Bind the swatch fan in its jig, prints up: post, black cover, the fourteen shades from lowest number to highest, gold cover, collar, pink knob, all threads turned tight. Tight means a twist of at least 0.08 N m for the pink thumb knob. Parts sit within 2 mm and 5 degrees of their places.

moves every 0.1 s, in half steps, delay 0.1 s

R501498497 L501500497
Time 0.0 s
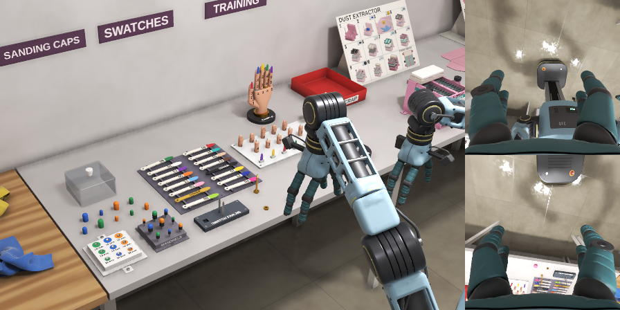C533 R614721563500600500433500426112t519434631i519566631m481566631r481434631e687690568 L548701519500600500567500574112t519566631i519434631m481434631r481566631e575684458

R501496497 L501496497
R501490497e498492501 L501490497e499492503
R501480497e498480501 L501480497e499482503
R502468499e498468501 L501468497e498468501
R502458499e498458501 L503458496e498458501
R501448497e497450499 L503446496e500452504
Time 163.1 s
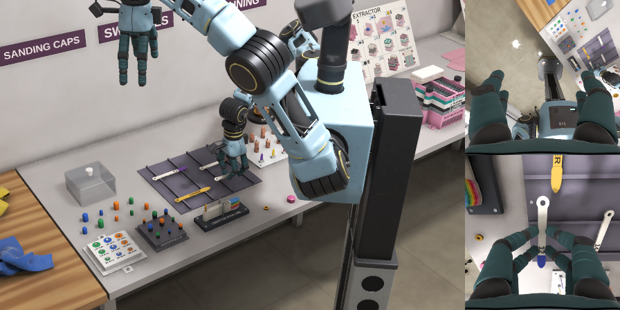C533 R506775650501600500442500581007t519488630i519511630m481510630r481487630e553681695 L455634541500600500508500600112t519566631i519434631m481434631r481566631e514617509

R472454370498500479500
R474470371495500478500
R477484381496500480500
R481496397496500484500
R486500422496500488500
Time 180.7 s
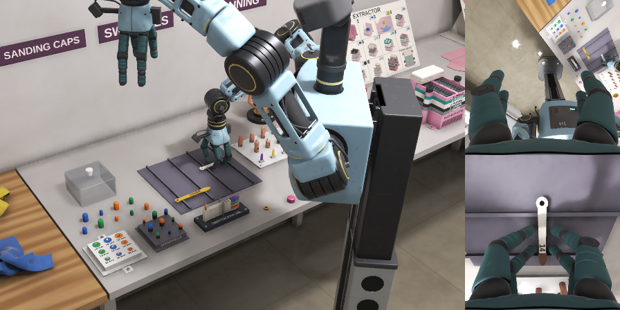C533 R494785681500600500442500581023t518481631i519520631m481519631r481481631e552682695 L455634541500600500508500600112t519566631i519434631m481434631r481566631e514617509

Rt500505500i500495500m500494500r500506500
Rt500505500i500495500m500494500r500506500
R501498497t500505500i500495500m500499500r500501500
Rt500501500i500498500m500497499r500503499
Rt500504498i500492497m500490496r500509496
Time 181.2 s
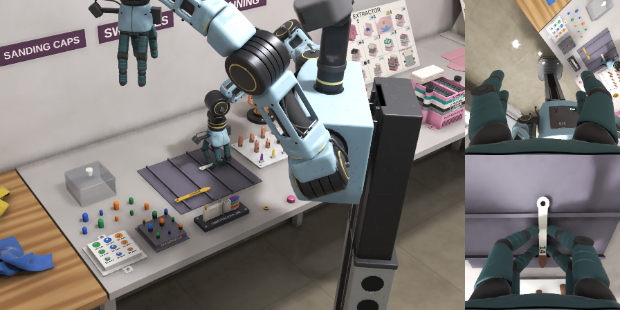C533 R494786681500600500442500581009t518488631i519514632m481513632r481487632e551682695 L455634541500600500508500600112t519566631i519434631m481434631r481566631e514617509

R502496499t500508496i500486494m500484493r500516493
R503486496t500510495i500483492m500482491r500518491
R502472492
R504458473r500517492
R506452452i500485493m500483492
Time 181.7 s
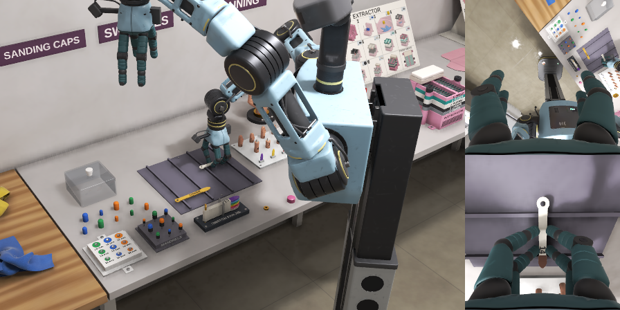C533 R494785681500600500442500581007t518489630i519512631m481511631r481489631e552681695 L455634541500600500508500600112t519566631i519434631m481434631r481566631e514617509

R508452421
R509458398
R510464379
R511466372
R512466369498500496500
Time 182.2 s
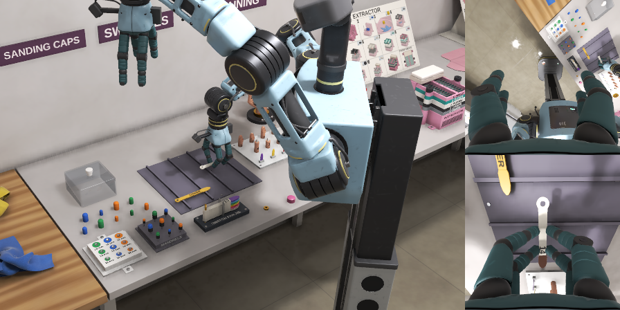C533 R495776665500600501442499581007t518489630i519512631m481511631r481489631e553681695 L455634541500600500508500600112t519566631i519434631m481434631r481566631e514617509

R512466369499500494500e424502486
R511464367498500488500e407500479
R510464370496500484500e395496468
R510472370496500480500
R510482374495500478500
